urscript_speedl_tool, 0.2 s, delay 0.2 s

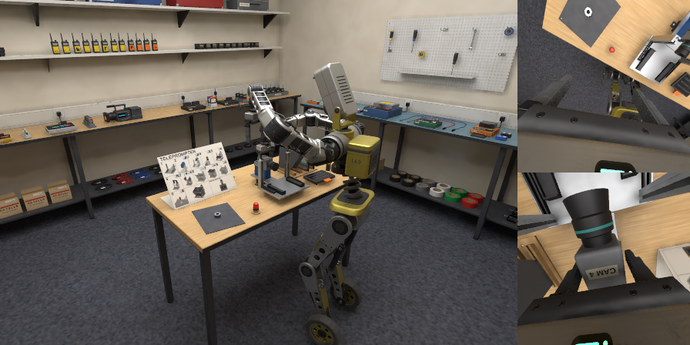R 37 723 1837, 0 100 0, -76 0 -64, 74. L -16 437 1442, 0 100 0, 57 0 82, 110. Base. Camera 874, 0 39 92, 100 1 0

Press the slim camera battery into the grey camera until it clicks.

speedl(in_tool([0.003, -0.003, -0.076, 0.00, 0.00, 0.00]), a=5) # right
rq_move(84) # right
speedl(in_tool([0.000, 0.000, 0.000, 0.00, 0.00, 0.00]), a=5) # left
rq_move(0) # left
set_base([0.000, 0.000, 0.00])
